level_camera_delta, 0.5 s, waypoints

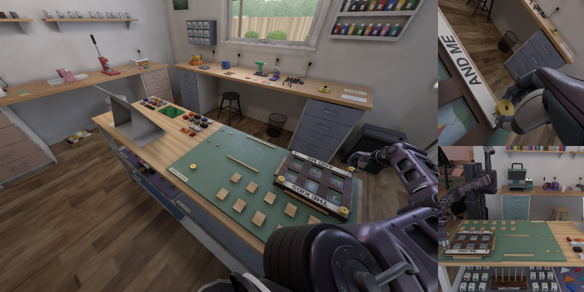R 575 488 414, 0 100 0, 27 0 96, 21, tips 14 21 105, 21 55 105, 5 54 106, -9 35 47, -18 35 43. Base. Camera 567, 0 65 76, 100 0 0

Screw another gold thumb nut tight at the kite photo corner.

R500514501500500500486t501513497i498494498m500493497r501499500l500500500 B500500500
